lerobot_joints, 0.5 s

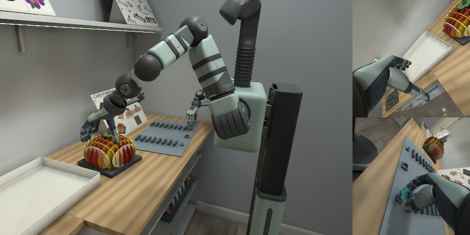R joints 114 68 -21 50 -62 -63 -81, 342 -572 56, -1 0 -100, 42 91 0, 36, tips 13 14 104, 20 62 105, 6 63 105, -8 35 50. L joints 154 -12 -58 122 -55 -10 -15, 439 349 298, 0 0 -100, -100 0 0, 81, tips 13 10 103, 18 -89 104, 3 -89 105, -11 -90 102. Torso joints 731. Base. Camera 50 965 607, 24 -92 -31, -96 -27 4
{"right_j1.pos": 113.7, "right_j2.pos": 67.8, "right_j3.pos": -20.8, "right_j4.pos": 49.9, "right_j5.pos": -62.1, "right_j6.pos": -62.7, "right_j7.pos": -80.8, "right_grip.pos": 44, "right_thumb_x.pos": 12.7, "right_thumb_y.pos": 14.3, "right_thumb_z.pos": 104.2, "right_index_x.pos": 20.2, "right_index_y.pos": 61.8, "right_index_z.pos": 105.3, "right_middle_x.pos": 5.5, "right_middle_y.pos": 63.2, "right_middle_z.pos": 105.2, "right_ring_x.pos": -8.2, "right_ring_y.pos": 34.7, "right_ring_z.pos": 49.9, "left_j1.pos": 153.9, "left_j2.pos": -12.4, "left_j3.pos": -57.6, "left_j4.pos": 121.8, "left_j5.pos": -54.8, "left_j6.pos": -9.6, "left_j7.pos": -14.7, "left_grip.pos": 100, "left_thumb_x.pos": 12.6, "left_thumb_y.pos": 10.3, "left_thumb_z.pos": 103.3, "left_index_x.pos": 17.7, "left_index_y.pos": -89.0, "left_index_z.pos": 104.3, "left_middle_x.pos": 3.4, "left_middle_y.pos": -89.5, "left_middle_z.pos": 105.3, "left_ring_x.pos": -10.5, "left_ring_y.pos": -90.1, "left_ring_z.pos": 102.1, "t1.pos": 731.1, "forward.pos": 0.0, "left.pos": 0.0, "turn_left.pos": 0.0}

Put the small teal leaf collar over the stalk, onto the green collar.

{"right_j1.pos": 119.0, "right_j2.pos": 66.8, "right_j3.pos": -26.3, "right_j4.pos": 50.6, "right_j5.pos": -65.7, "right_j6.pos": -63.2, "right_j7.pos": -77.2, "right_grip.pos": 26, "right_thumb_x.pos": 12.8, "right_thumb_y.pos": 20.3, "right_thumb_z.pos": 103.3, "right_index_x.pos": 19.9, "right_index_y.pos": 59.4, "right_index_z.pos": 105.0, "right_middle_x.pos": 5.5, "right_middle_y.pos": 59.3, "right_middle_z.pos": 104.2, "right_ring_x.pos": -8.2, "right_ring_y.pos": 35.5, "right_ring_z.pos": 49.2, "left_j1.pos": 153.9, "left_j2.pos": -12.4, "left_j3.pos": -57.6, "left_j4.pos": 121.8, "left_j5.pos": -54.8, "left_j6.pos": -9.6, "left_j7.pos": -14.7, "left_grip.pos": 100, "left_thumb_x.pos": 12.6, "left_thumb_y.pos": 10.3, "left_thumb_z.pos": 103.3, "left_index_x.pos": 17.7, "left_index_y.pos": -89.0, "left_index_z.pos": 104.3, "left_middle_x.pos": 3.4, "left_middle_y.pos": -89.5, "left_middle_z.pos": 105.3, "left_ring_x.pos": -10.5, "left_ring_y.pos": -90.1, "left_ring_z.pos": 102.1, "t1.pos": 731.1, "forward.pos": -0.1, "left.pos": 0.1, "turn_left.pos": 0.0}
